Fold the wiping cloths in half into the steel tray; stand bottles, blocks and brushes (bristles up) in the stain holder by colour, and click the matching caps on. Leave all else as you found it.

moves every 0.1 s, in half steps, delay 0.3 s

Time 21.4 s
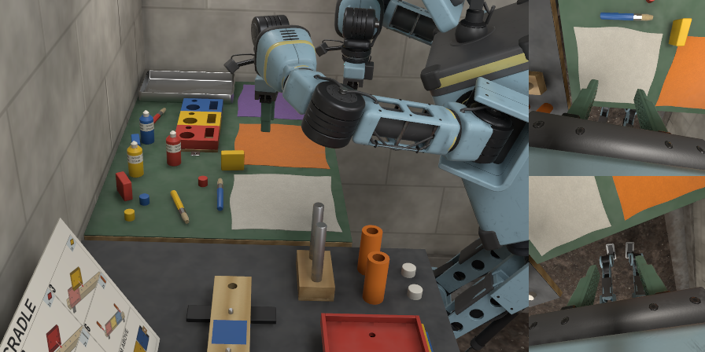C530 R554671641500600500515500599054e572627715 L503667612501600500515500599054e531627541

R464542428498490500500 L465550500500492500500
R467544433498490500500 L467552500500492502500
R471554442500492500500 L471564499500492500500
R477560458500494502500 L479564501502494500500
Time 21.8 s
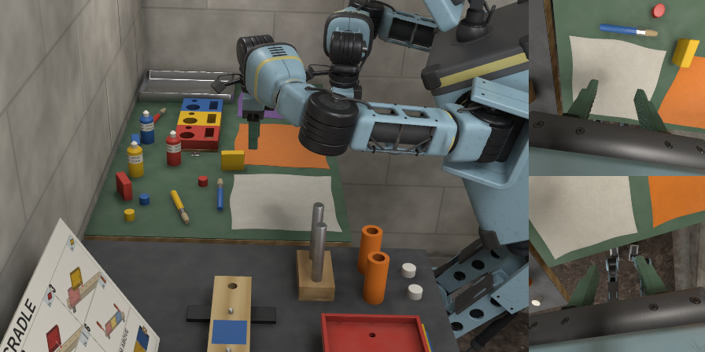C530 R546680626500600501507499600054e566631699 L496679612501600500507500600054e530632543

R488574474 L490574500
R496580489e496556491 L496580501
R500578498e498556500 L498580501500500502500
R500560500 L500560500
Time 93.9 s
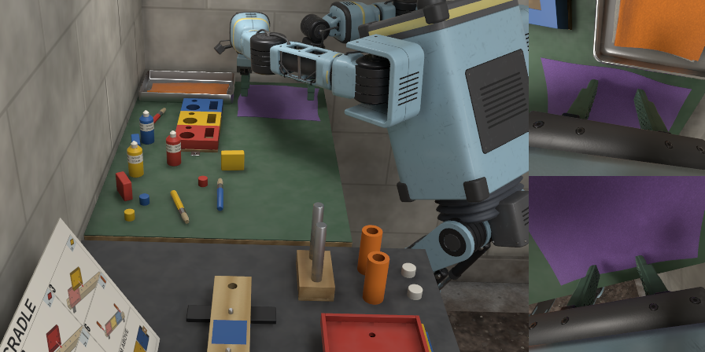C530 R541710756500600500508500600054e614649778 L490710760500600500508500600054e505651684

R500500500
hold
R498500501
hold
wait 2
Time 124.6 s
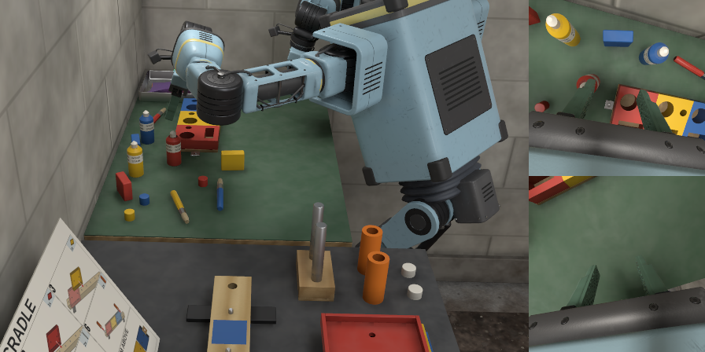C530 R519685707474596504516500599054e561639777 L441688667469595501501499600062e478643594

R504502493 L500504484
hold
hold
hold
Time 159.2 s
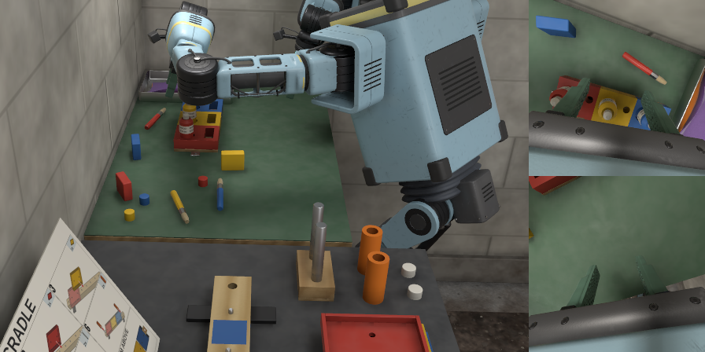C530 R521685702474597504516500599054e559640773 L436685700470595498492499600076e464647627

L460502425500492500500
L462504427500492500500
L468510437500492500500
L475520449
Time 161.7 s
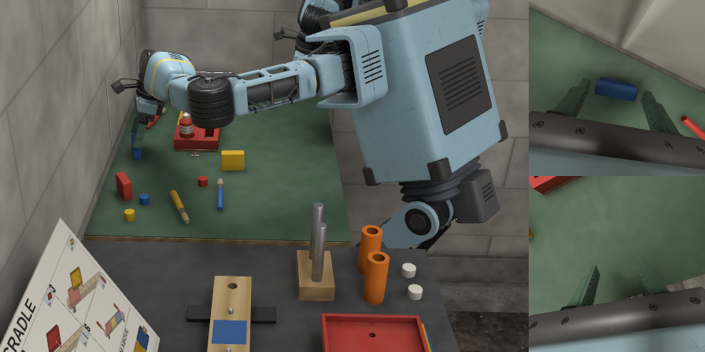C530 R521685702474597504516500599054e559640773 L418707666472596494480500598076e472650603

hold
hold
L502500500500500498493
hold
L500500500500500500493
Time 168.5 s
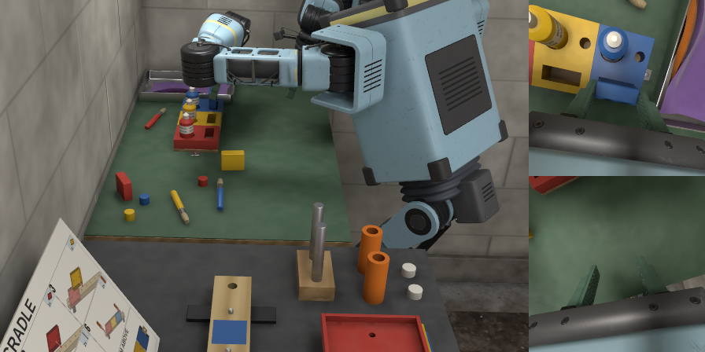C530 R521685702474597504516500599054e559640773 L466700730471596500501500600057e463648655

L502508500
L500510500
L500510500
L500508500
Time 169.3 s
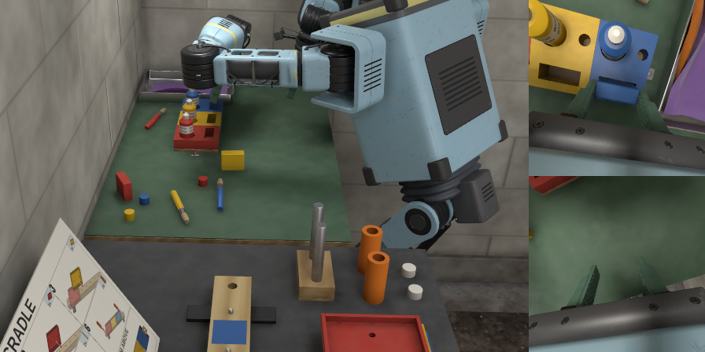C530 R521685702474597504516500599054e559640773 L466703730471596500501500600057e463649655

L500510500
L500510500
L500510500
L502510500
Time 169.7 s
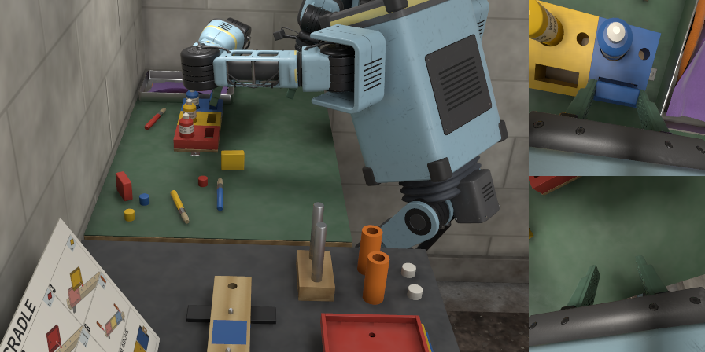C530 R521685702474597504516500599054e559640773 L466705730471596500501500600057e463650655

L500508500
L500504500
L500500500
hold
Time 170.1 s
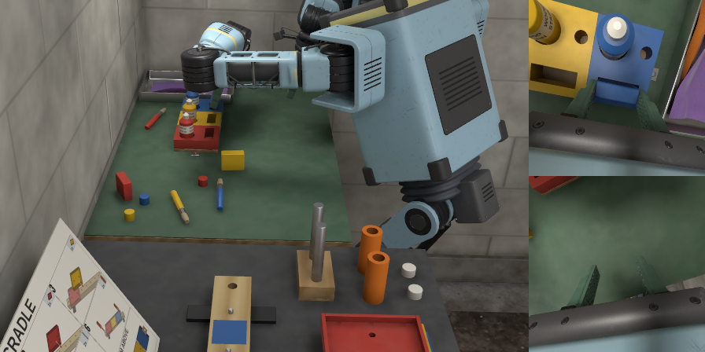C530 R522685702474597504516500599054e559640773 L466707730471596500501500600057e464651655

hold
hold
hold
hold
L500500500500500500515
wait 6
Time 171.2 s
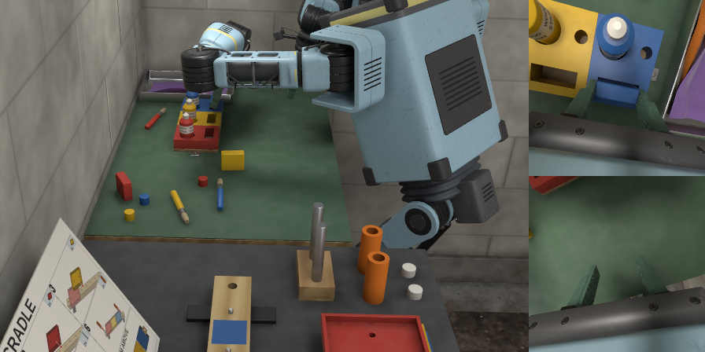C530 R521685702474597504516500599054e559640773 L466707730471596500501500600057e464651655

hold
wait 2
L500492500500500500504
L502482500
L504466501
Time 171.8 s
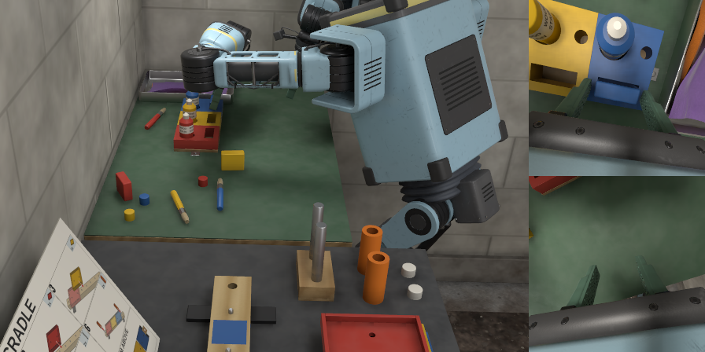C530 R521685702474597504516500599054e559640773 L466707730471596500501500600072e464651655

L504452499
L504444499
L504442499
L503444497
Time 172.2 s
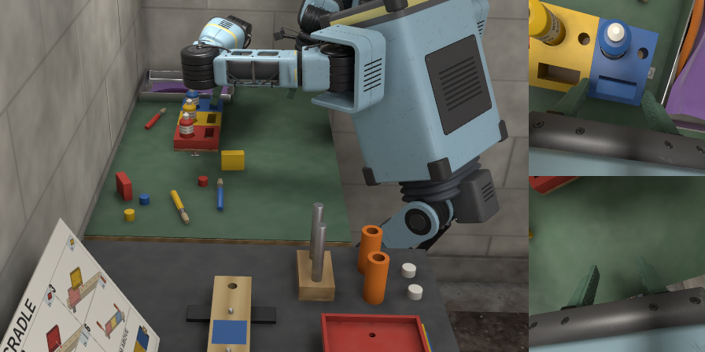C530 R521685702474597504516500599054e559640773 L467702730471596500501500600076e463650655

L499450487500498500500
L487464466500494500500
L478480445498490500500
L469492429500488500500
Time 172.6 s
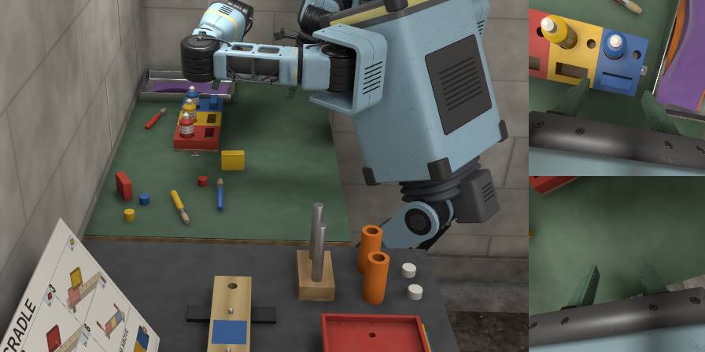C530 R522685702474597504516500599054e559640773 L468689729471596500501500600076e463644655

L466498418500488502500
L465500414500488502500
L464500416500488502500
L464502416498488501500
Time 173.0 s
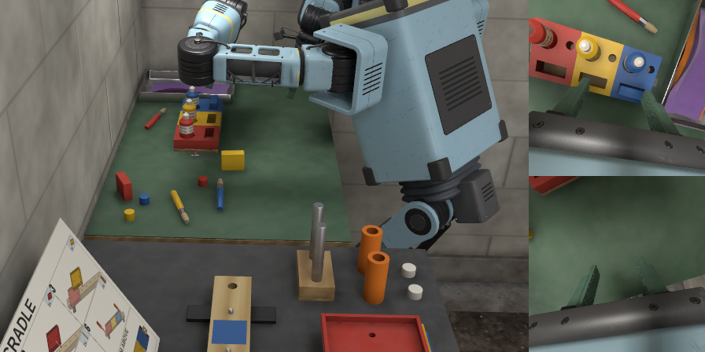C530 R521685702474597504516500599054e559640773 L462685717471596498494500600076e462642645

L464502416498488501500
L464502416500486502500
L466500416500486500500e525496420
L464500416500488500500e529496422
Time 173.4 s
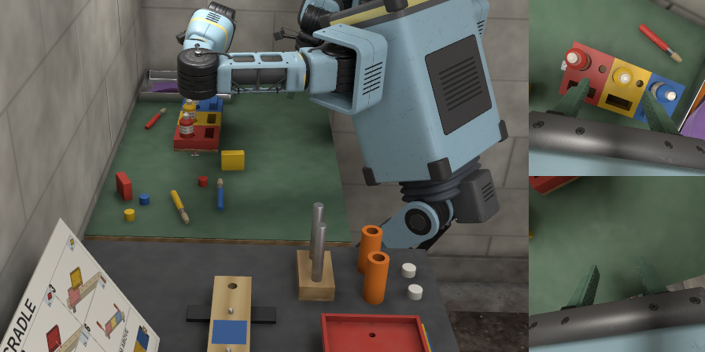C530 R522685702474597504516500599054e559640773 L455685698470595495485501599076e464643626

L464500416500488502500e532496427
L464502416498488501500e534500434
L464498416500488502500e537500439
L464502416500488502500
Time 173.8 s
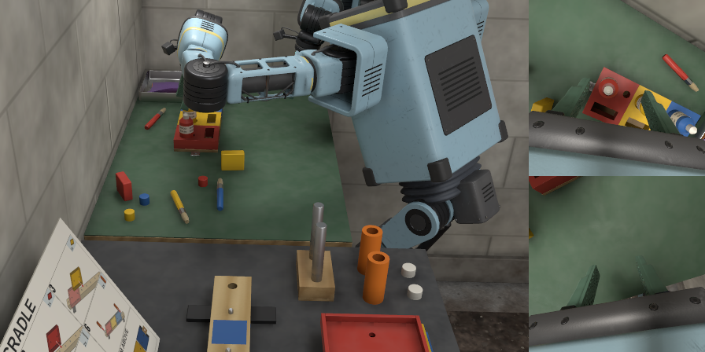C530 R522686702474597504516500599054e559640773 L447686679470595492476500597076e469642609

L464502416500488502500
L464502416498486501500
L466500416498486501500
L464500416500488502500
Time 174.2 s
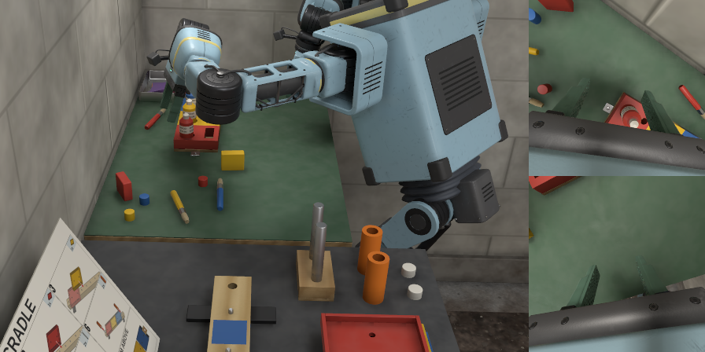C530 R522686702474597504516500599054e559640773 L439686661470595489467500594076e477642594

L464502416500488502500
L466504418500488502500
L470508425500490502500
L473516438500494500500
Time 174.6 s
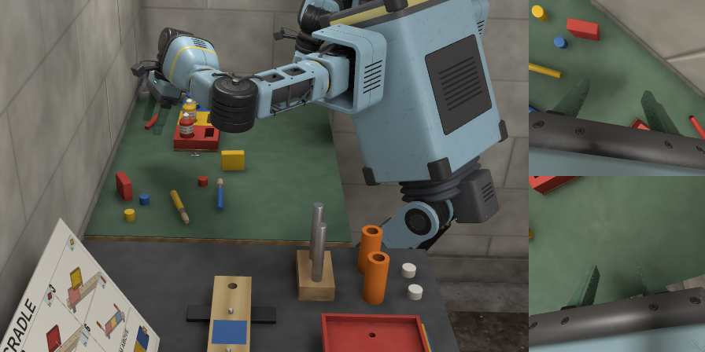C530 R522685702474597504516500599054e559640773 L431686642470594486458500591076e485642584

L477526449e516506483
L482532455
L483532459
L484532461
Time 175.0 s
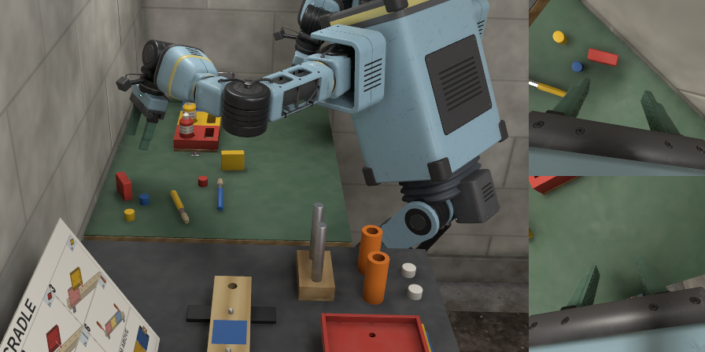C530 R522685702474597504516500599054e559640773 L425689627471594484452500588076e492642578

L486530464
L488522473
L493514484
L497508493
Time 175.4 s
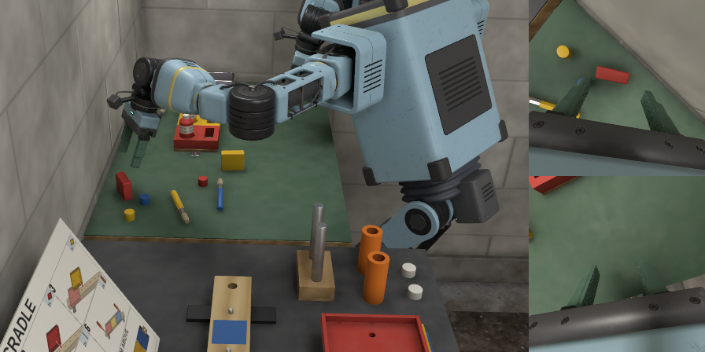C530 R522685702474597504516500599054e559640773 L421696618471594484452500588076e495642576

hold
hold
hold
L500502500
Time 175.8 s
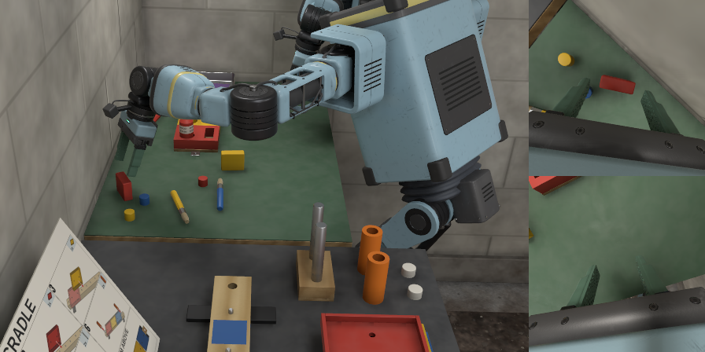C530 R521685702474597504516500599054e559640773 L419699615470594484452500588076e496642575

L498506500
L496516501
L496522501
L496526501
L496528499
L496528499
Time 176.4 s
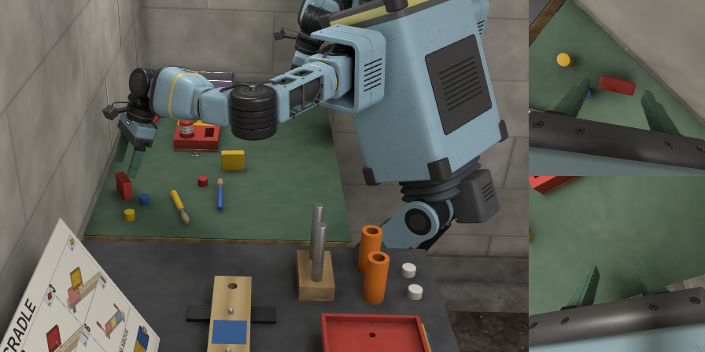C530 R522685702474597504516500599054e559640773 L419700615470594484452500588076e495642575

L498524500500502502500
L498516501
L498510501
hold
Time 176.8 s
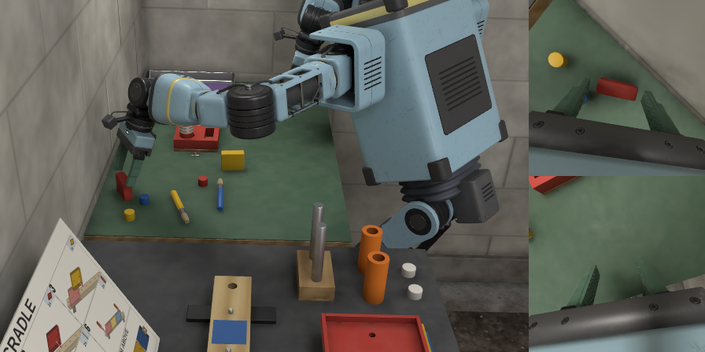C530 R522685702474597504516500599054e559640773 L418706615470594484452500588076e494642576

hold
hold
L500500500500500500496
hold
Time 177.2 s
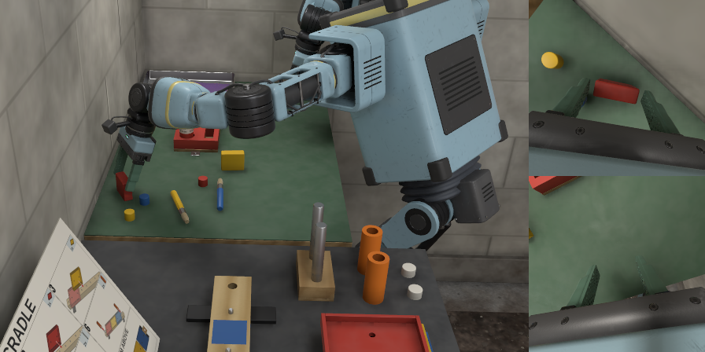C530 R521685702474597504516500599054e559640773 L418709615470594484453500588076e494642577

L500500500500500500496
hold
L500500500500500500496
hold
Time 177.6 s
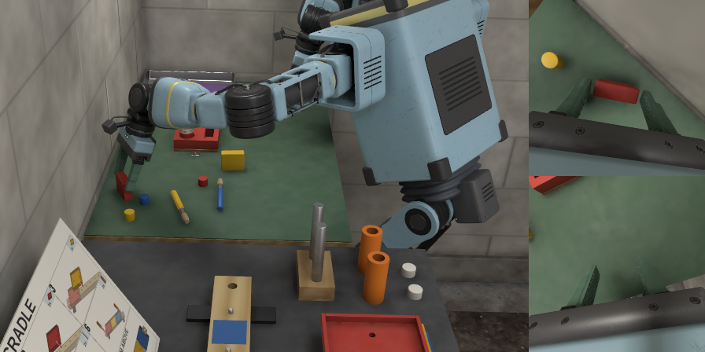C530 R522685702474597504516500599054e559640773 L418709615469594484453500588072e494642577

L500500500500500500496
hold
L500500500500500500496
hold
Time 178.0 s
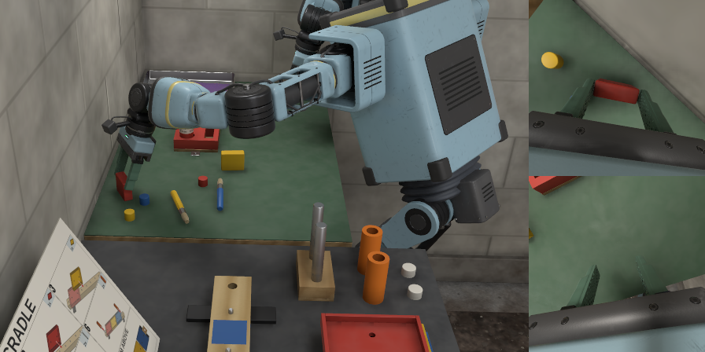C530 R522685702474597504516500599054e559640773 L418709615469594484453500588064e494642577

hold
hold
L500500500500500500496
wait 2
L502492500
L504482501
L506466501
L507454504
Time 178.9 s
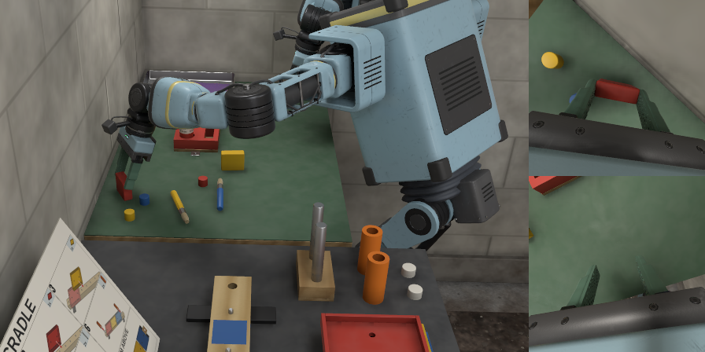C530 R521685702474597504516500599054e559640773 L418709615470594484453500588058e494642577

L510448509e505504495
L517452514e505504497
L531464526500508500500e510504492
L547478538500516500500
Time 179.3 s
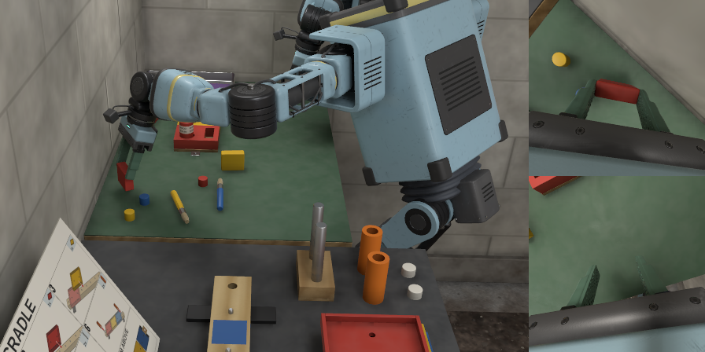C530 R521685702474597504516500599054e559640773 L419701616469594484453500588058e495642575

L556488550500520500500
L565496556499522498500
L568498561500522498500
L568498561502524499500
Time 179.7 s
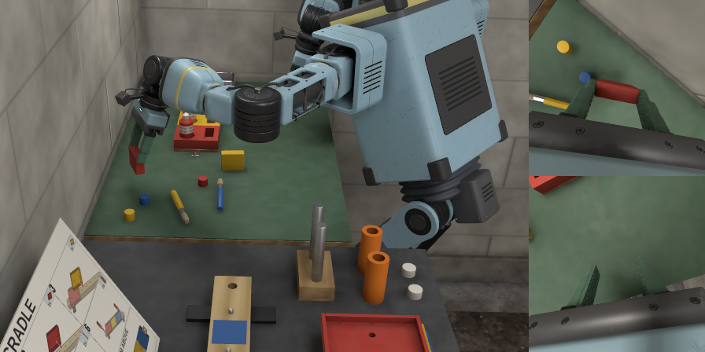C530 R521685702474597504516500599054e559640773 L427694622468594486460500592058e498643574

L568498559500524500500
L568498559500522500500e493506504
L566500561500522498500
L561500562500524498500
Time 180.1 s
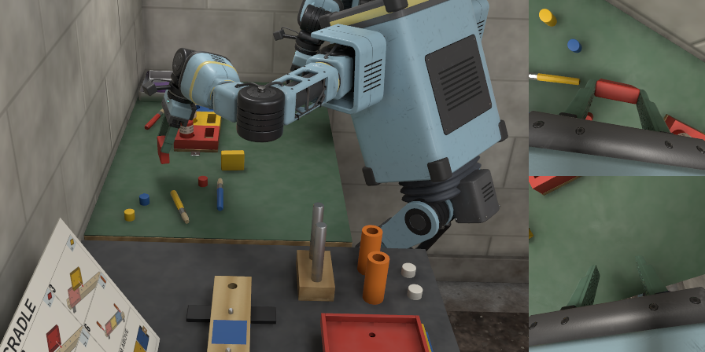C530 R521685702474597504516500599054e559640773 L442693635466594492477500597058e499642573

L555500562500522498500
L547500562500518500500
L534502564500512500500
L524502565
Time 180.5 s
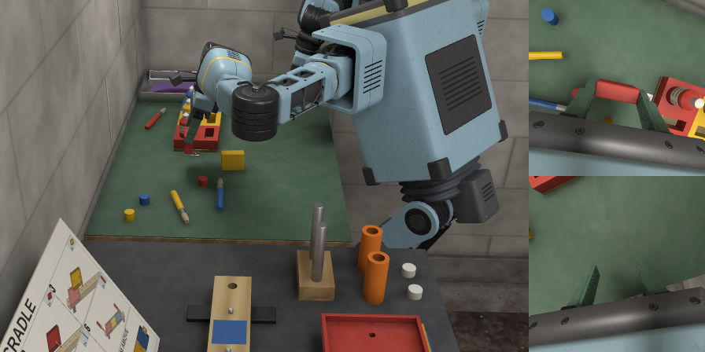C530 R521685702474597504516500599054e559640773 L456693649466594497494500600058e496642575

L515504565
L509504566
L505504565502500500500
L505504565
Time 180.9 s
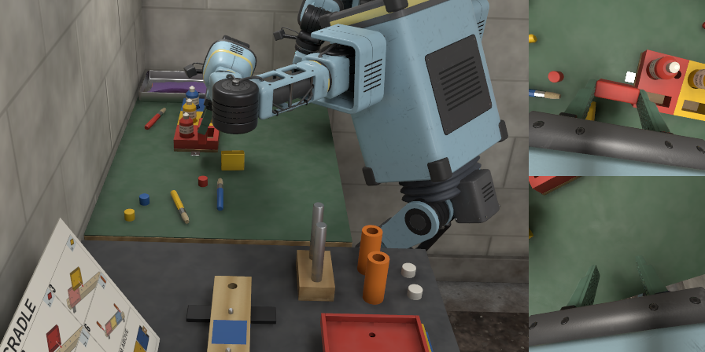C530 R522685702474597504516500599054e559640773 L463693663466594500501501600058e486643583

L505506565e457500568
L502506560
L501510539
L502518517
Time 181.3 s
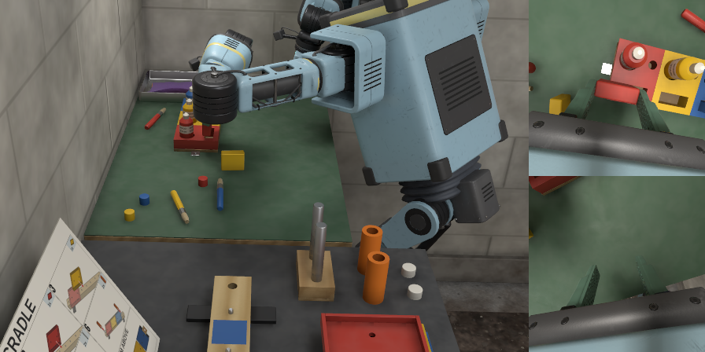C530 R521685702474597504516500599054e559640773 L465695677466594500501500600058e475645598

L501516504
L500510500
L500504500
L500502500
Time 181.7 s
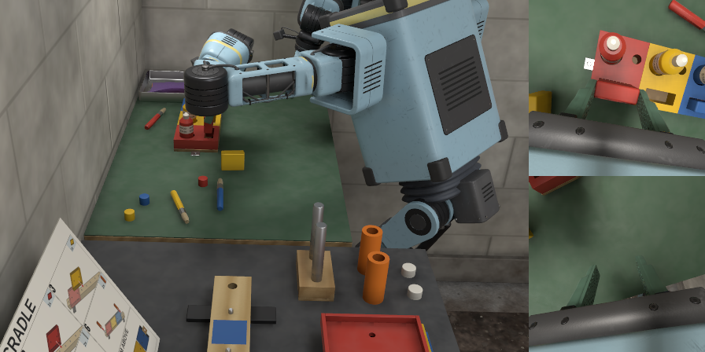C530 R521685702474597504516500599054e559640773 L465697684465594500501500600058e470645608

hold
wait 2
L502504499
L502508499
L500510498
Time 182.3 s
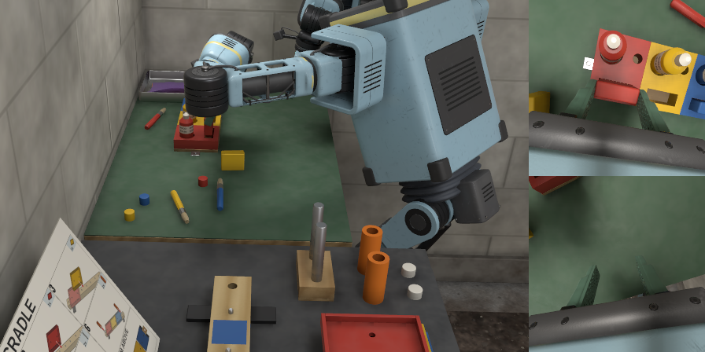C530 R521685702474597504516500599054e559640773 L465698684465594500501500600058e470645608

L500510500
L500510500
L500510500
L500510500
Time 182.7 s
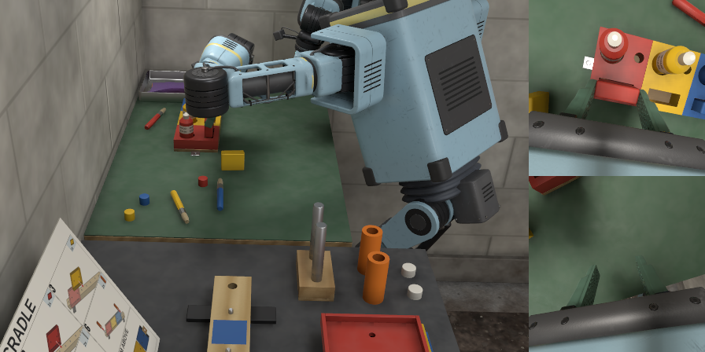C530 R522685702474597504516500599054e559640773 L465700684465594500501500600058e470646608

L500510500
L502510500
L502512500
L500512500
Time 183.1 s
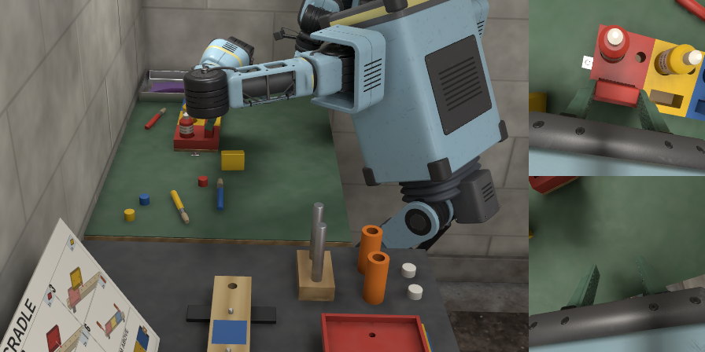C530 R521685702474597504516500599054e559640773 L465702684465594500501500600058e470647608

L500510500
L500508500
L500510500
L500510500
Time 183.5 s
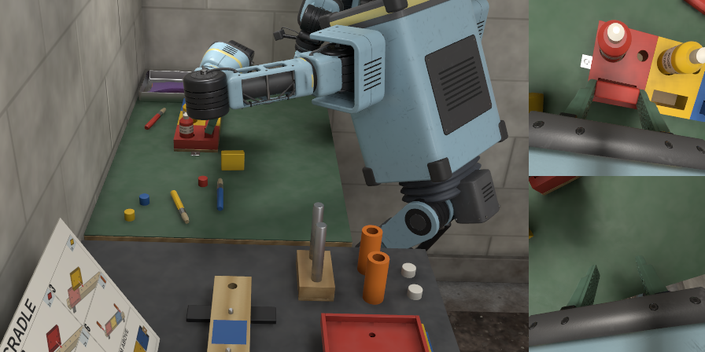C530 R521685702474597504516500599054e559640773 L465705684465594500501500600058e470648608

L500510500
L500506500
L500500500
hold
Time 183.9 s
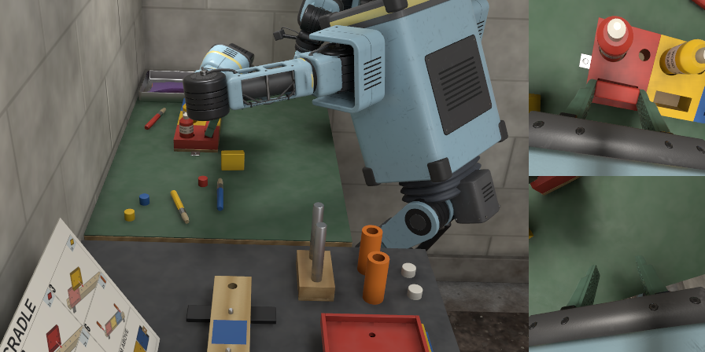C530 R521685702474597504516500599054e559640773 L465707684465594500501500600058e470648608

hold
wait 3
L500500500500500500514
hold
hold
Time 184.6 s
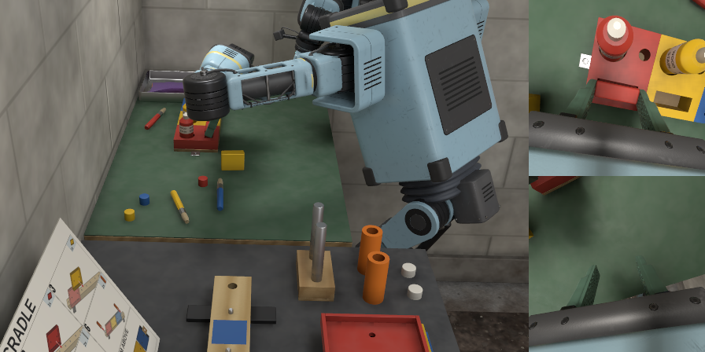C530 R522685702474597504516500599054e559640773 L465707684465594500501500600058e470648608

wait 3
L502492500500500500504
L502482499
L504468499
L506456499
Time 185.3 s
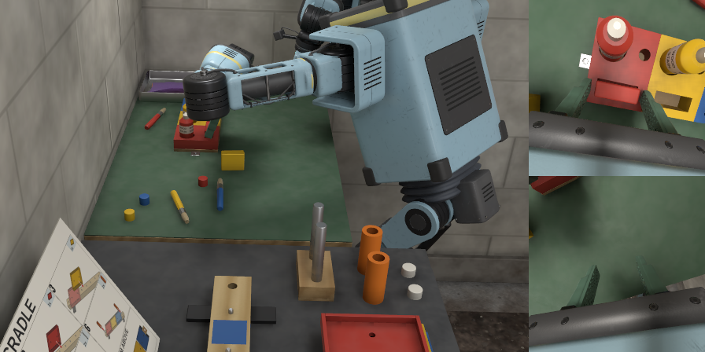C530 R522685702474597504516500599054e559640773 L465707684465594500501500600072e470648608

L509452498500496498500
L508458492501492496500
L508474481503480495500
L510490474504470493500
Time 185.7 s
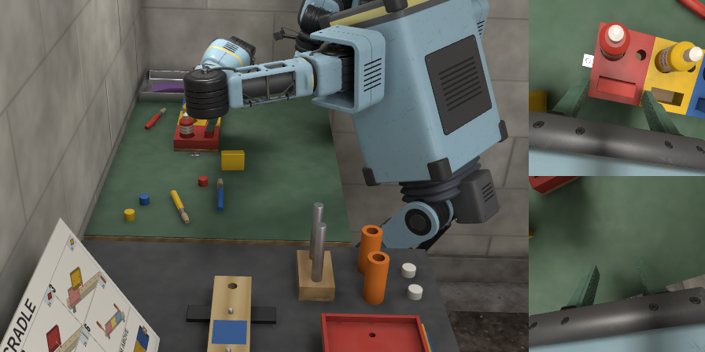C530 R521685702474597504516500599054e559640773 L466700684465594500501500600076e470647608

L509496469504466491500
L510498467505466489500
L510500467505466489500
L509498469504466491500
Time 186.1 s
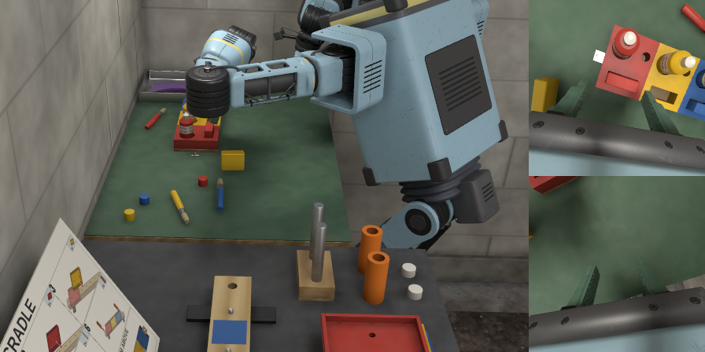C530 R522685702474597504516500599054e559640773 L468694680469595498487498599076e471645605

L509498469506466491500
L511498470507466489500
L512498468505466489500
L509498469504466491500
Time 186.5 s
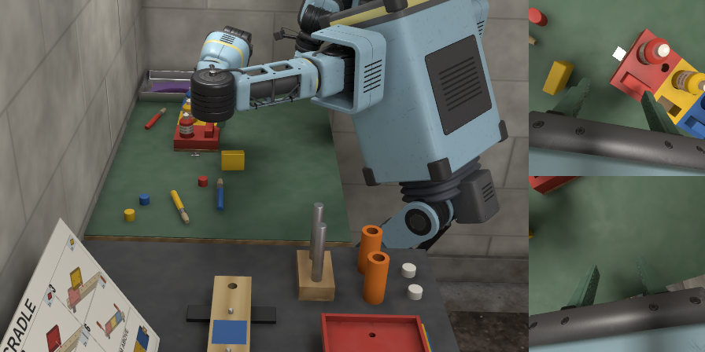C530 R522685702474597504516500599054e559640773 L470694673478597495462496592076e474644599

L509498469504466491500
L511498470505466489500
L511500472505466489500
L510500474506466491500
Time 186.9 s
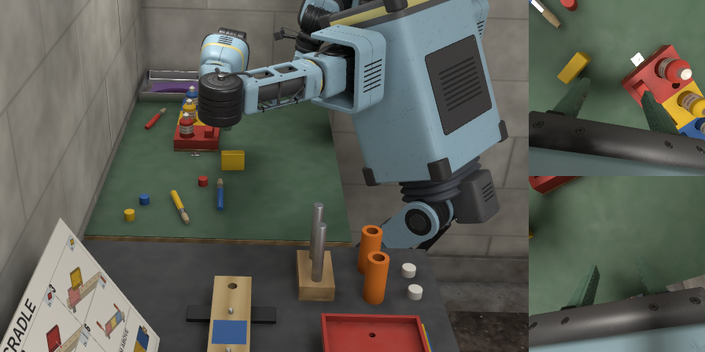C530 R522685702474597504516500599054e559640773 L473693667487599494439496579076e479644592

L512502476506466493500
L513504478503466495500
L513506480503466497500
L512508482502466499500
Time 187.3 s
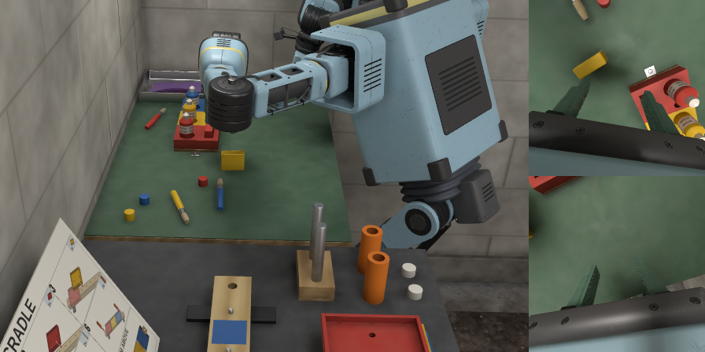C530 R521685702474597504516500599054e559640773 L475693660496600496421499561076e484643585

L514510485502464500500
L513510487502464500500e514508485
L513510487500464498500e518504484
L513510487502464499500e517502488
